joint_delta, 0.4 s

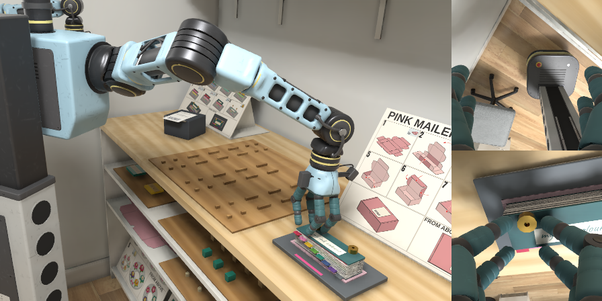R joints 56 128 -97 84 116 -65 81, 76 -688 66, -6 6 -100, -69 -73 0, 27, tips 19 -21 131, 19 22 131, -19 21 131, -19 -21 131. L joints 109 59 -91 114 -75 100 -34, 416 222 237, 0 0 -100, 0 -100 0, 112, tips 19 66 131, 19 -66 131, -19 -66 131, -19 66 131. Torso joints 659. Base. Camera -737 -813 538, 86 35 -36, 39 -92 4

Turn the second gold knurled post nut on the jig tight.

R509500497500484498413501i500500500m500500500r500500500 B500500500
